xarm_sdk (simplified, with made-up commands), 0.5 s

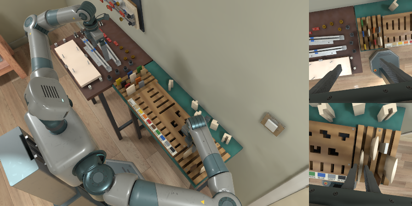R 508 -262 54, 0 0 -100, -1 -100 0, 24. L 418 412 273, 0 0 -100, 0 -100 0, 128. Base. Camera 144 -550 1200, 28 46 -84, 80 -60 -6
right.set_servo_cartesian([507.8, -261.9, 53.9, 179.9, 0.2, -0.6])
right.set_gripper_position(157)
left.set_servo_cartesian([417.8, 411.9, 272.6, 179.9, 0.1, 0.0])
left.set_gripper_position(850)
base.move(0.0, 0.0, 0.0)

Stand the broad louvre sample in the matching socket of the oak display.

right.set_servo_cartesian([507.8, -261.7, 36.2, 179.9, 0.1, -0.6])
left.set_servo_cartesian([417.8, 412.0, 272.5, 179.9, 0.1, 0.0])
base.move(-0.1, -0.1, 0.0)
